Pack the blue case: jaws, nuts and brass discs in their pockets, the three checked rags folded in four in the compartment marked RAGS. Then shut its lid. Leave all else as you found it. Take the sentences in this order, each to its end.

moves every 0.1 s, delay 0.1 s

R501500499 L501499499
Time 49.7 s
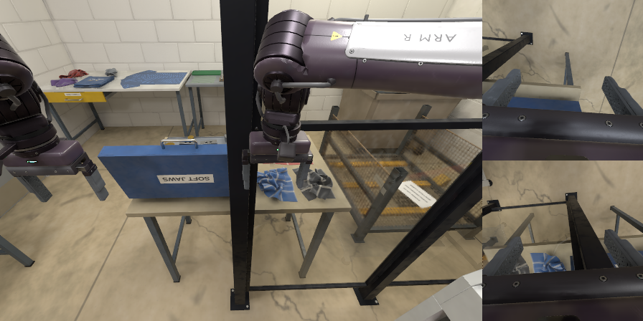C537 R518582332500600500400500498110e578509287 L411582323500600500400500497110e391506250 E498537

E509500
E533502
E566504
R501499498 E598505
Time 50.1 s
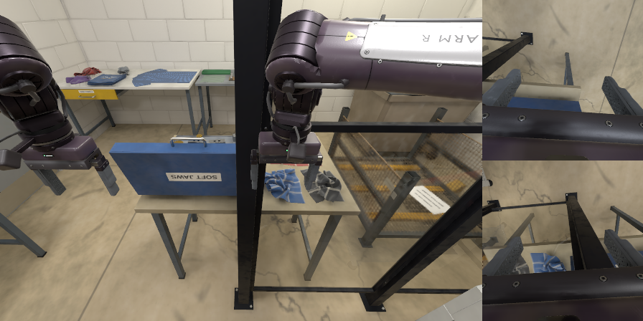C538 R530582329500600500400500510110e584509277 L423582333500600500400500510110e395506263 E505538

L501499498 E621506
E632507
E627507
E608506
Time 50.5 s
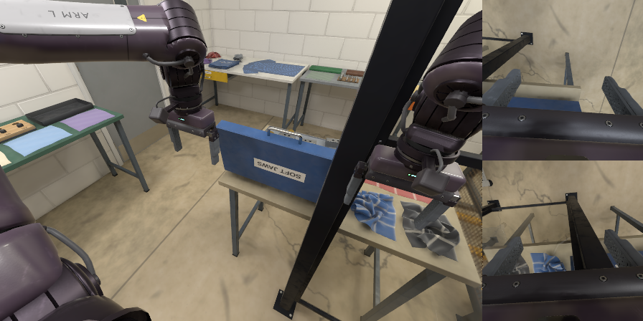C539 R578581298500600500420500560110e597508226 L488581357500600500420500560110e428505312 E536539

E576504
hold
hold
hold
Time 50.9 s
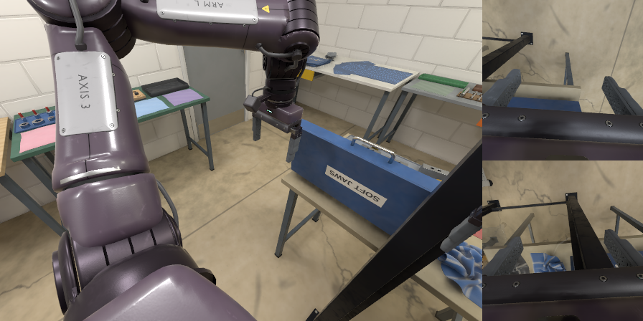C540 R594581276500600500438500578110e593508201 L522581355500600500438500578110e452505327 E551540

hold
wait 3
E495500
E477501
E449502
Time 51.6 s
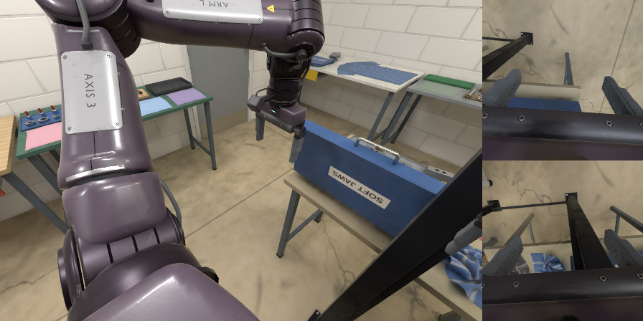C540 R592581278500600500436500577110e594508203 L519581356500600500436500577110e450505326 E550540

E417503
E387504
E365505
E351505
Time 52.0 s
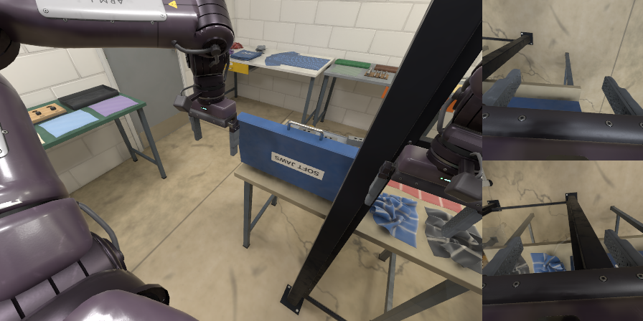C541 R563581313500600500410500543110e596508246 L463580353500600500410500543110e413504296 E525541

E346506
E351505
E366505
E390504
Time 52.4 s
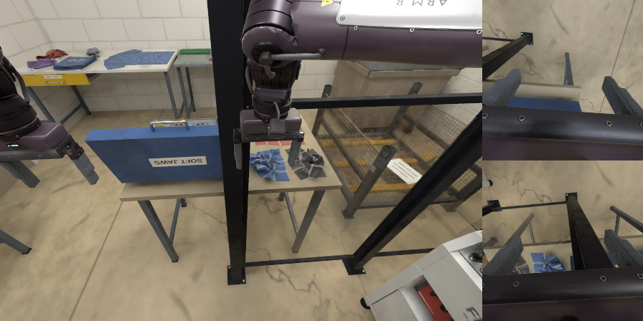C543 R498580334500600500402500479110e565507301 L395580305500600500402500479110e389504230 E487542

E421503
hold
hold
hold
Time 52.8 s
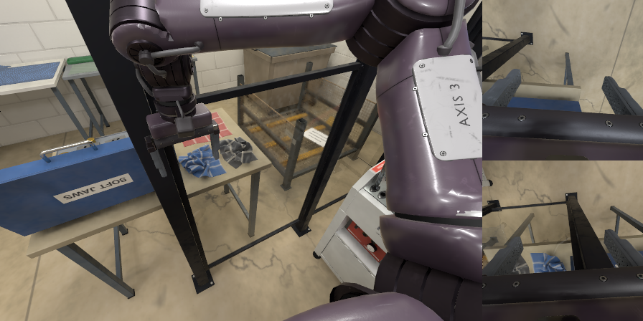C543 R470580330500600500412500453110e543507316 L378580274500600500412500453110e393504200 E472543

hold
hold
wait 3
B500504500
B500510500
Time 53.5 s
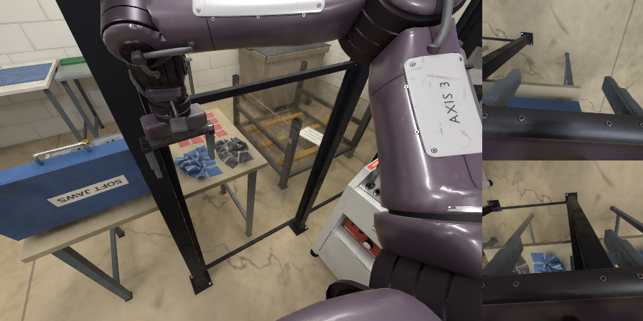C543 R469580330500600500412500453110e542507316 L378580274500600500412500453110e392504199 E472543

B500516500
B500522500
B500529501
B500534501
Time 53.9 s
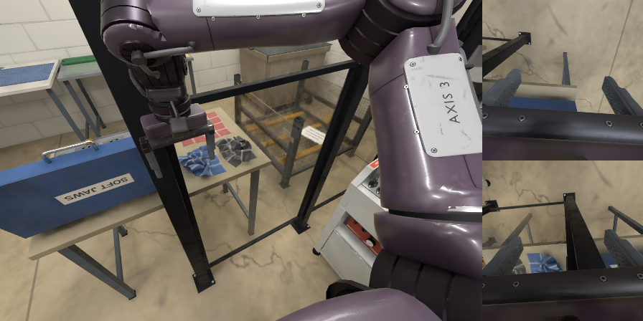C543 R469580330500600500412500453110e540507315 L377579274500600500412500453110e390504198 E472543

B500539501
B500544500
B500548500
B500551501
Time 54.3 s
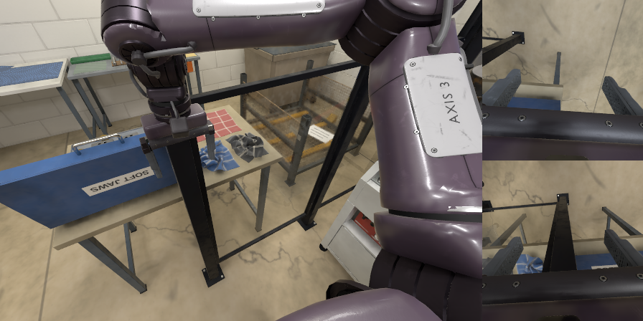C543 R469580330500600500412500453110e539507315 L378579274500600500412500453110e390504198 E472543

B500555501
B500558501
B500560501
B500560501
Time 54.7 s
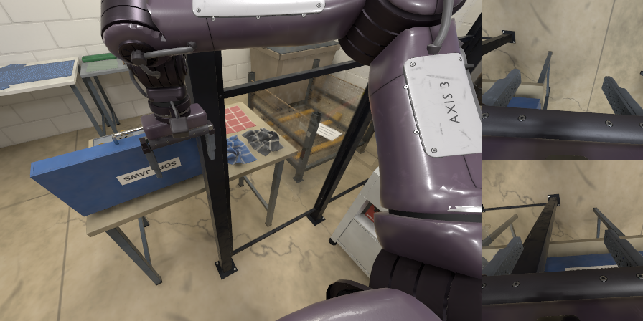C543 R469580330500600500412500453110e539507315 L378580274500600500412500453110e389504198 E472543

B500561500
B500561500
B500560501
B500558501
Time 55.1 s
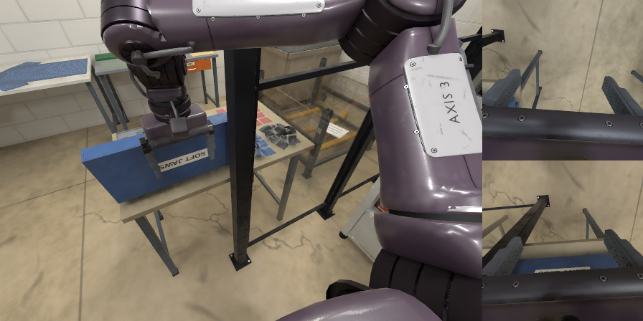C543 R469580330500600500412500453110e539507315 L378580274500600500412500453110e390504198 E472543

B500556501
B500553501
B500550501
B500546500
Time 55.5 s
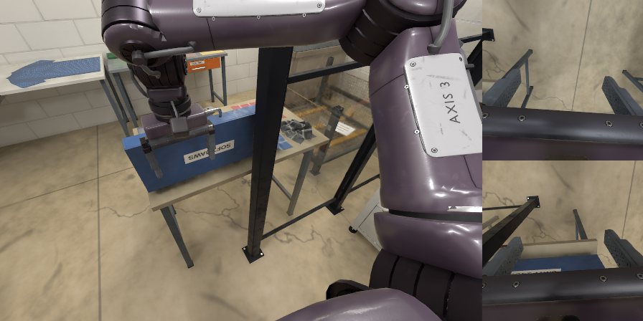C543 R469580330500600500412500453110e541507316 L378580274500600500412500453110e391504199 E472543

B500542500
B500537500
B500531501
B500525501
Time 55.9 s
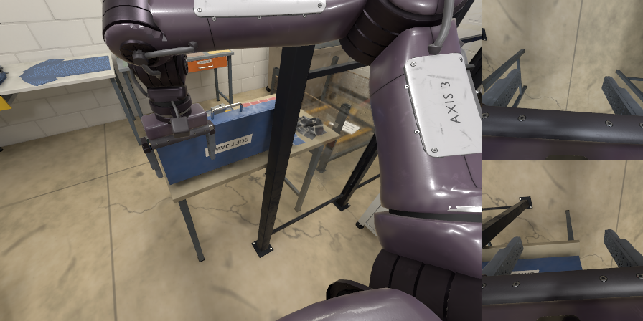C543 R469580330501600500412500453110e542507317 L378580274500600500412500453110e392504200 E472543

B500519500
B500513500
B500507500
B501504500
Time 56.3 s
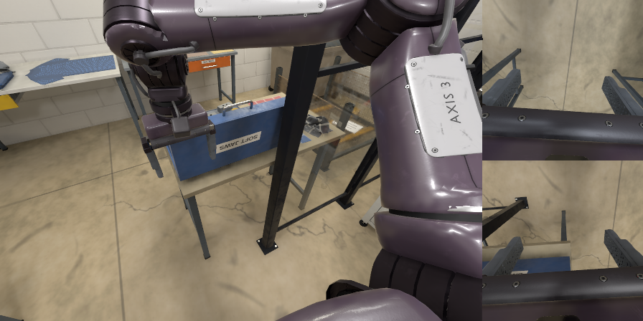C543 R469580330500600500412500453110e543507317 L378580274500600500412500453110e393504200 E472543

B504505500
B508511500
B513518500
B518524500
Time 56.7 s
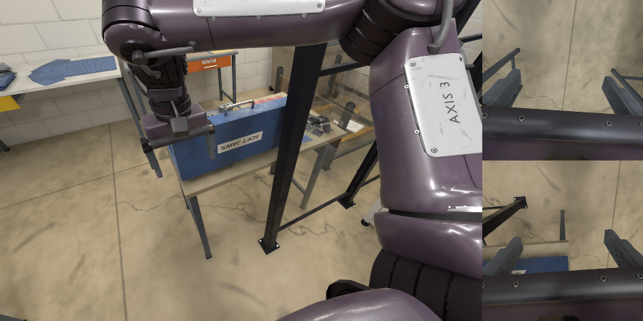C543 R468580330500600500412500453110e539507317 L377579274500600500412500453110e389504200 E472543

B523529500
B526533500
B530538500
B533542500
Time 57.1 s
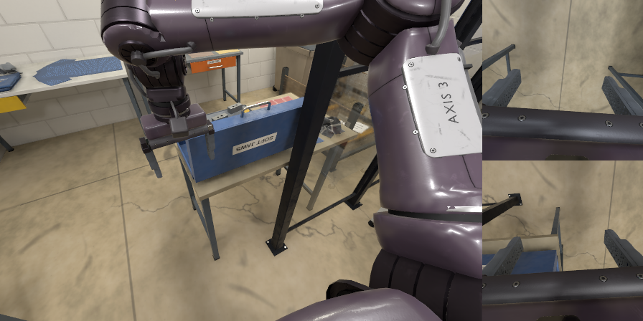C543 R469580330500600500412500453110e539507317 L377580274500600500412500453110e390504201 E472543

B535546500
B537549500
B539552500
B541554500
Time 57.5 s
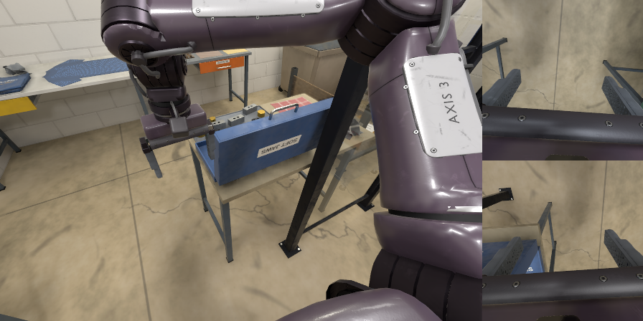C543 R469580330500600500412500453110e538507317 L377580274500600500412500453110e389504201 E472543

B543555500
B543555501
B543556501
B542555500
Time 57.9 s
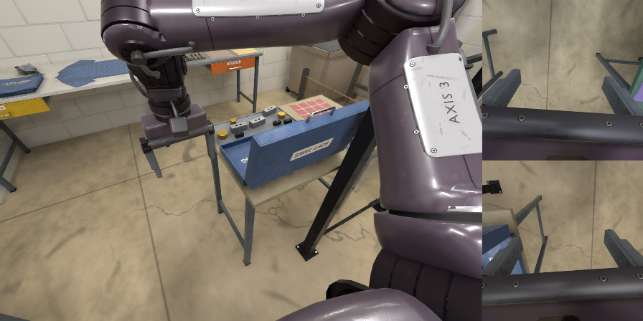C543 R469580330500600500412500453110e538507317 L378580274500600500412500453110e389504200 E472543

B541553500
B540552500
B538549500
B535546500
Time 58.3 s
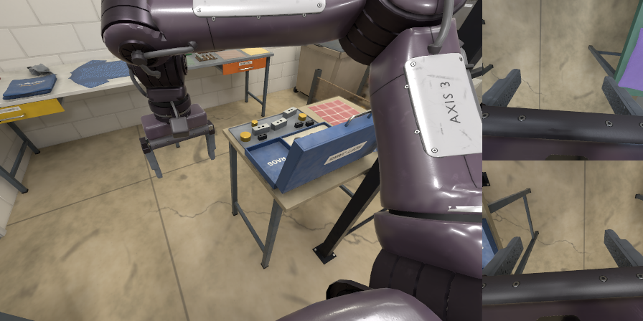C543 R469580330500600500412500453110e540507317 L378580274500600500412500453110e390504200 E472543

B532542500
B530538500
B526533500
B522529500
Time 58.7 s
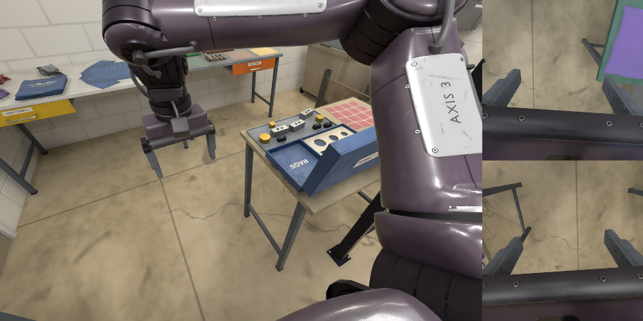C543 R469580330500600500412500453110e541507317 L378580274500600500412500453110e392504200 E472543

B518524500
R503499499 B514518500
B509511500
B504506500
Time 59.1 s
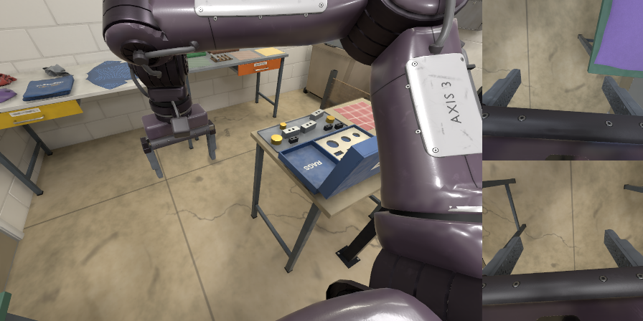C543 R470580330501600500412500453110e544507317 L378580274501600500412500453110e394504200 E472543

B502502500
B503500500
B505499500
B508500500
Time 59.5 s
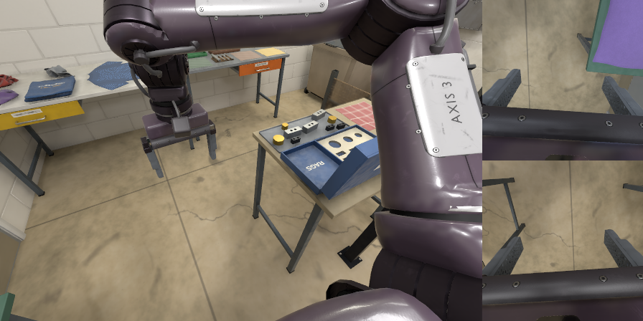C543 R469580330500600500412500453110e542507318 L378579274500600500412500453110e392504201 E472543

B512500500
B515500500
B517500500
B520500500
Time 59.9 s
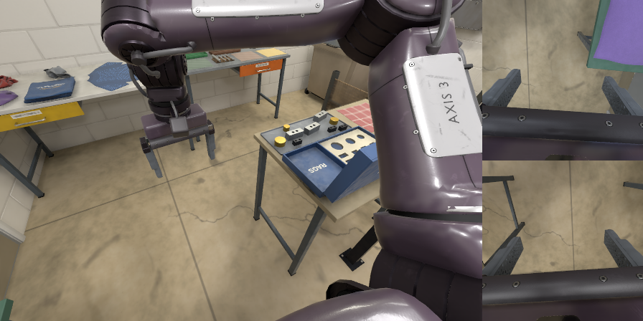C543 R469580330500600500412500453110e542507318 L378580274500600500412500453110e392504201 E472543

B522500500
B525500500
B527500500
B530500500
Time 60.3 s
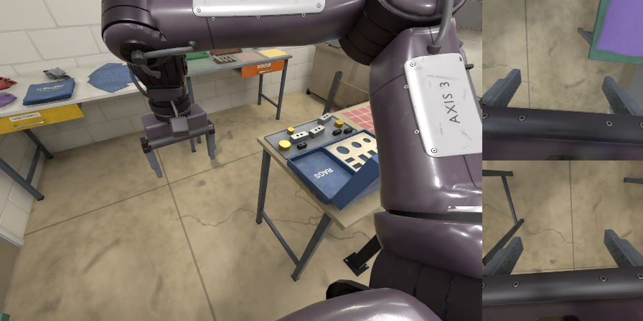C543 R469580330500600500412500453110e541507319 L377580274500600500412500453110e392504202 E472543

B532500500
B534500500
B536500500
B539500500
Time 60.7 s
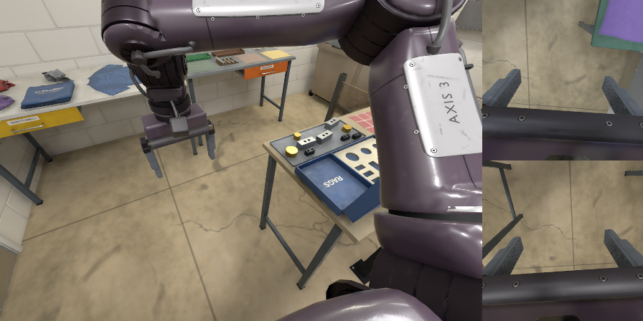C543 R469580330500600500412500453110e541507319 L378580274500600500412500453110e392504202 E472543

B541500500
B542500499
B544500499
B545500500
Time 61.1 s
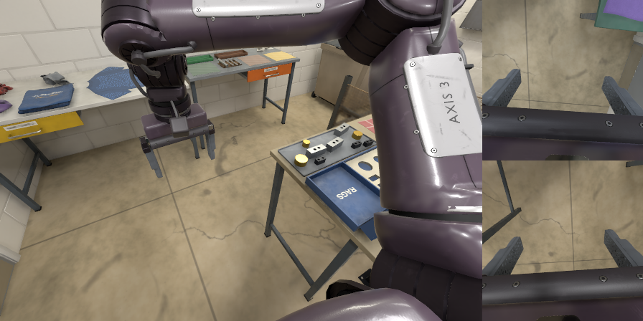C543 R469580330500600500412500453110e541507319 L378580274500600500412500453110e391504202 E472543

B547500500
B548500500
B549500500
B550500500
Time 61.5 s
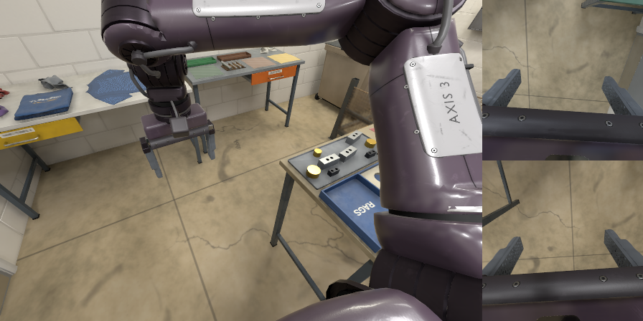C543 R469580330500600500412500453110e541507319 L378580274500600500412500453110e391504202 E472543

B551500500
B552500500
B553500500
B553500500
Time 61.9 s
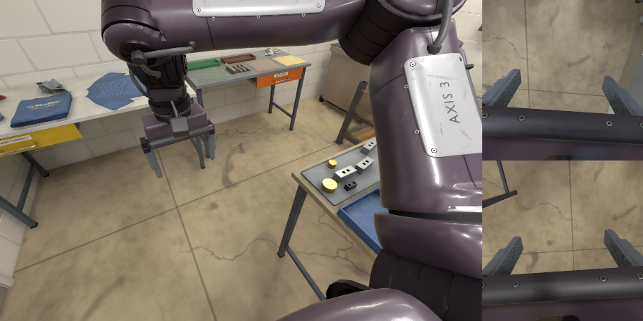C543 R469580330500600500412500453110e541507319 L378580274500600500412500453110e391504203 E472543

B553500500
B553500500
B553500500
B553500500
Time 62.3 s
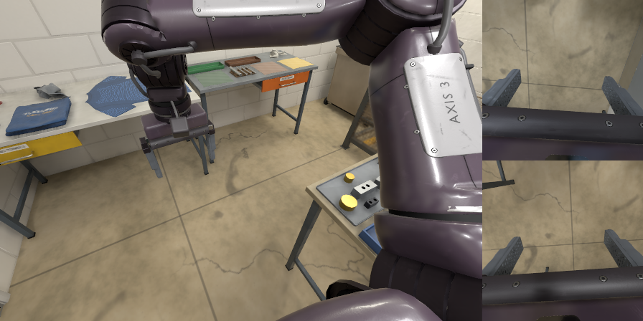C543 R469580330500600500412500453110e541507319 L378580274500600500412500453110e391504202 E472543

B553500500
B553500500
B552500499
B551500499
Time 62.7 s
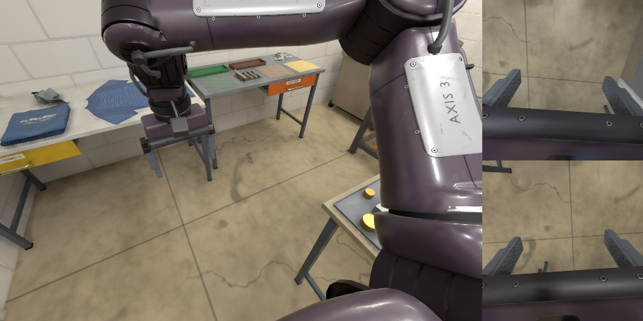C543 R469580330500600500412500453110e541507319 L378580274500600500412500453110e391504202 E472543

B550500500
B549500500
B548500500
B546500500
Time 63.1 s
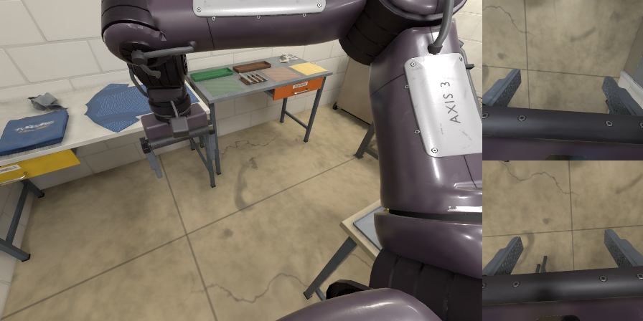C543 R469580330500600500412500453110e541507319 L378580274500600500412500453110e392504202 E472543

B545500500
B543500500
B541500500
B539500500
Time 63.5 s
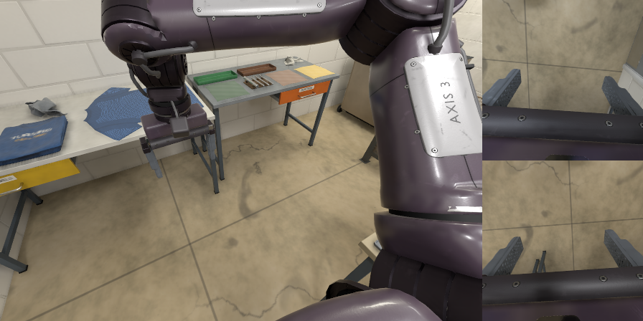C543 R469580330500600500412500453110e542507318 L378580274500600500412500453110e392504201 E472543

B538500500
B536500500
B534500500
B531500500
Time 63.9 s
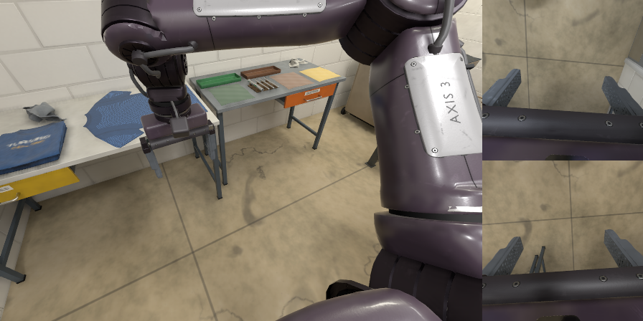C543 R469580330500600500412500453110e542507318 L378580274500600500412500453110e392504201 E472543

B529500500
B526500500
B524500500
B521500500
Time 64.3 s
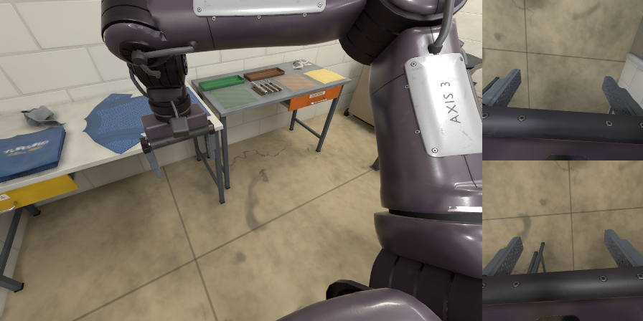C543 R469580330500600500412500453110e542507317 L378580273500600500412500453110e392504200 E472543

B519500500
B516500500
B513500500
B510500500
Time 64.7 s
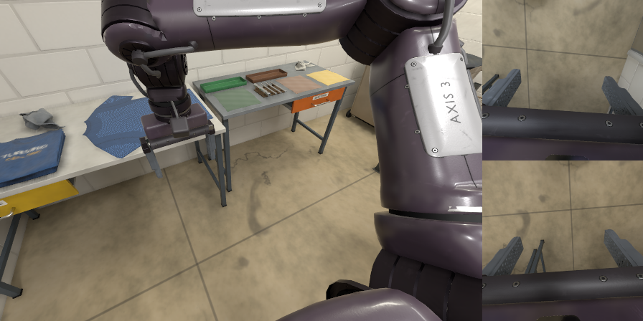C543 R469580330500600500412500453110e542507317 L378580273500600500412500453110e393504200 E472543

B508500500
B505500500
hold
B502500498
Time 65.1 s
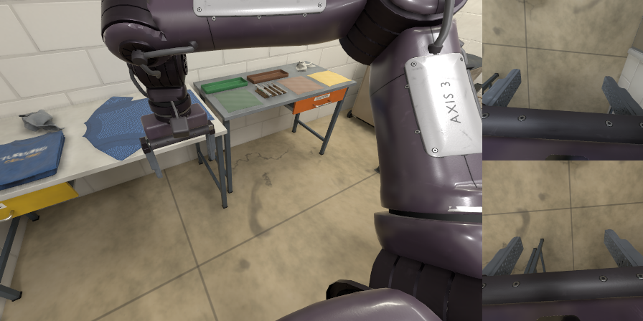C543 R469580330500600500412500453110e543507316 L378580273500600500412500453110e393504199 E472543

B505500494
B509500489
B513500484
B518499480
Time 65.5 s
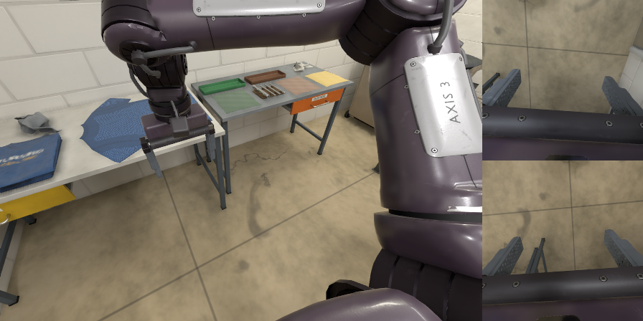C543 R469580331500600500412500453110e542507318 L377580274500600500412500453110e392504203 E472543

B522499476
B525499472
B528500468
B531499465
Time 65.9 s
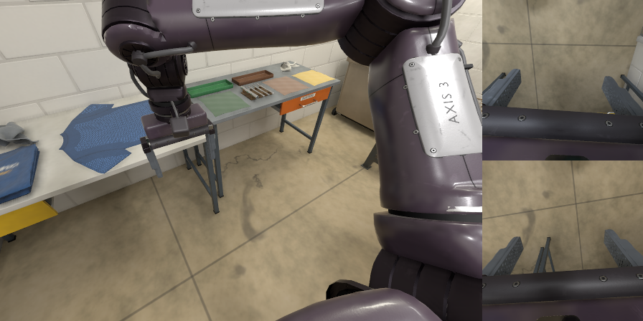C543 R469580330500600500412500453110e543507318 L378580274500600500412500453110e392504203 E472543

B534499461
B538498457
B541498454
B543498451
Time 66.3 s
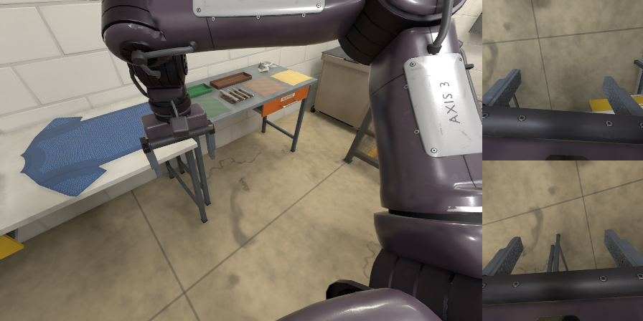C543 R469580331500600500412500453110e543507319 L378580274500600500412500453110e392504205 E472543

B545498449
B546498447
B548498445
B549497443
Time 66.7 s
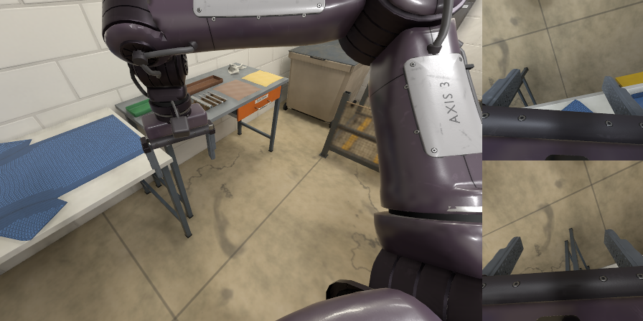C543 R469580330500600500412500453110e544507319 L378580274500600500412500453110e391504205 E472543

B551497442
B552497441
B552497441
B552497441
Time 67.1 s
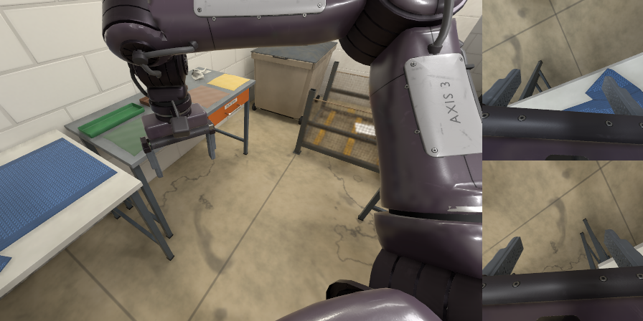C543 R469580330500600500412500453110e544507319 L378580274500600500412500453110e391504205 E472543

B552497441
B551497441
B550497442
B549498444
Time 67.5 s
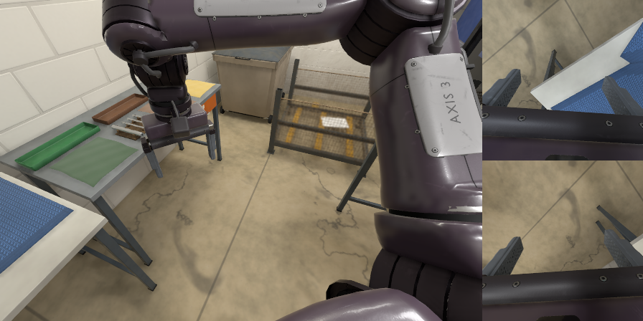C543 R469580330500600500412500453110e544507318 L378580274500600500412500453110e392504205 E472543

B548498446
B546498448
B544498450
B541498452
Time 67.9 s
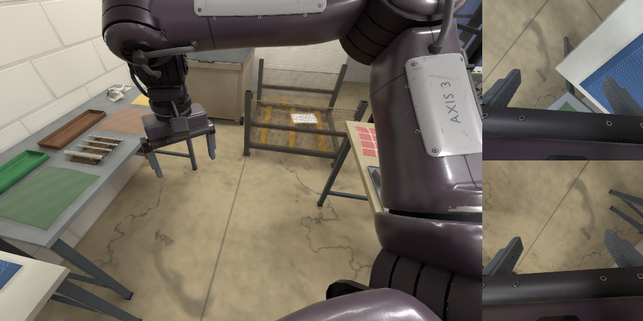C543 R469580330500600500412500453110e544507318 L378580274500600500412500453110e392504204 E472543

B539498455
B537498458
B534499462
B530499466
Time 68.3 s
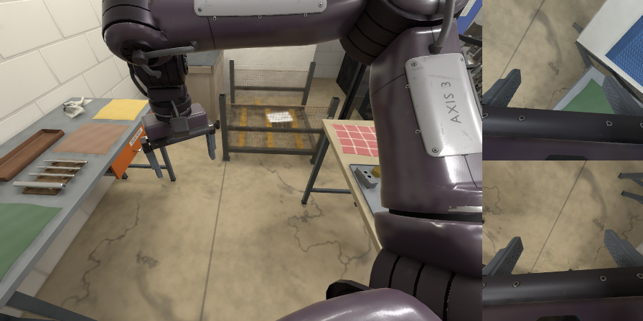C543 R469580330500600500412500453110e543507317 L378580273500600500412500453110e392504202 E472543

B527499469
B523499473
B519500478
B516500482
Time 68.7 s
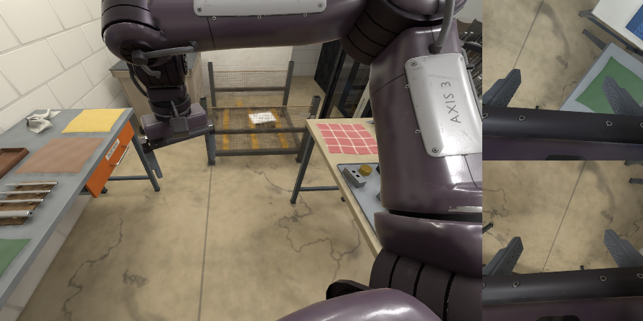C543 R469580330500600500412500453110e543507317 L378580273500600500412500453110e392504201 E472543

B512500486
B508500491
B504500496
hold
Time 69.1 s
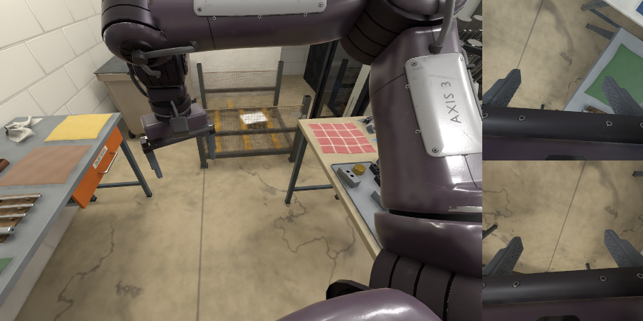C543 R469580330500600500412500453110e543507316 L378580273500600500412500453110e393504199 E472543

hold
B500500499
B502501497
B505502492
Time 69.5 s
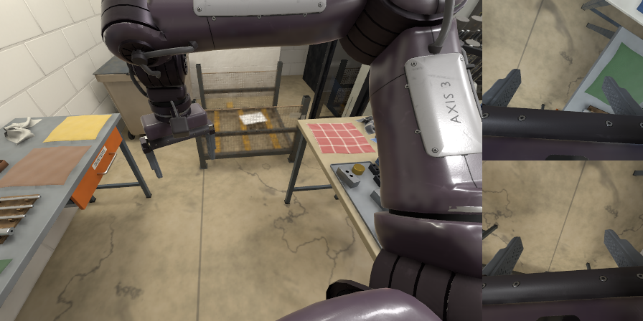C543 R469580330500600500412500453110e542507317 L378580274500600500412500453110e392504201 E472543

B508503486
B510504480
B513505475
B516505470
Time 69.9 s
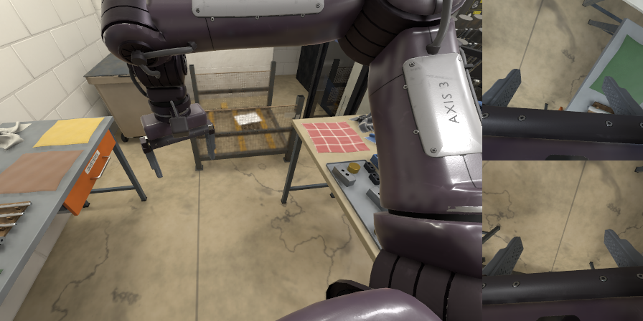C543 R469580330500600500412500453110e543507317 L378580274500600500412500453110e392504202 E472543

B519506465
B522507461
B524509456
B526509451
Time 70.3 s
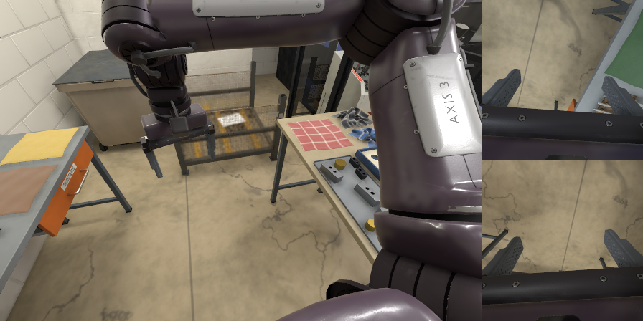C543 R469580330500600500412500453110e543507317 L378580274500600500412500453110e391504203 E472543

B529509446
B532510442
B534511438
B535511434
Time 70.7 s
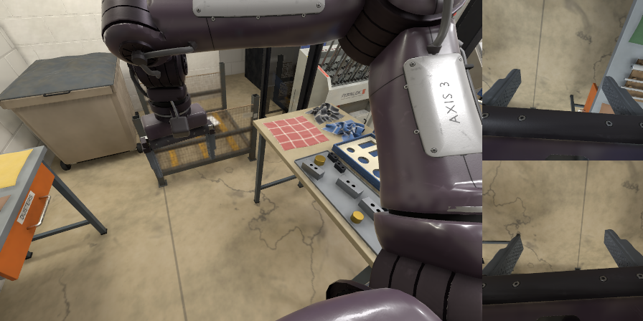C543 R469580330500600500412500453110e543507318 L378580274500600500412500453110e391504205 E472543

B537512431
B539512428
B540512426
B541513424
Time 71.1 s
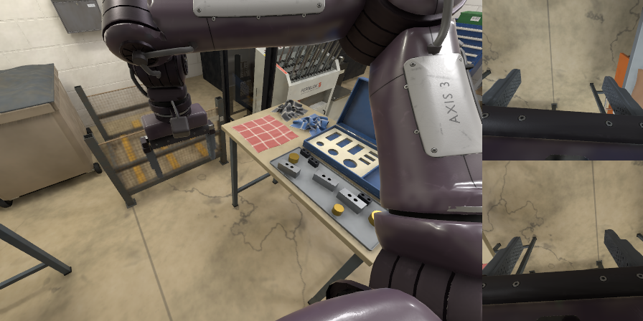C543 R469580330500600500412500453110e544507318 L378580274500600500412500453110e391504205 E472543

B543513421
B544513419
B545513418
B545514417
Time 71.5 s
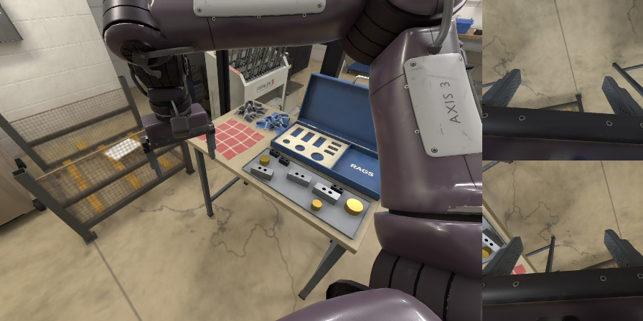C543 R469580330500600500412500453110e544507318 L378580274500600500412500453110e391504206 E472543

B546514416
B546514415
B546513416
B545513416
